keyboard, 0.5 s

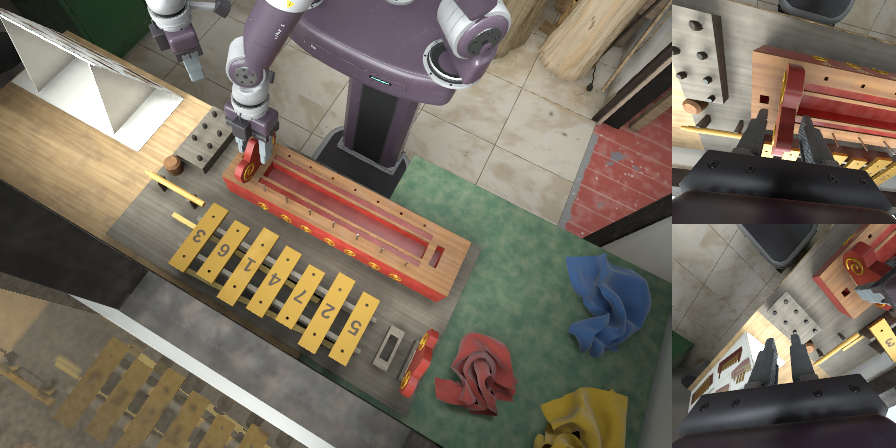R -260 659 586, 0 100 0, 44 0 -90, 21. L -140 751 451, -7 98 -17, 88 -2 -48, 45. Base. Camera 1675, 4 93 35, 100 -5 0

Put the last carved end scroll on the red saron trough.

L> d7 r45 w4 i5 q1 l3
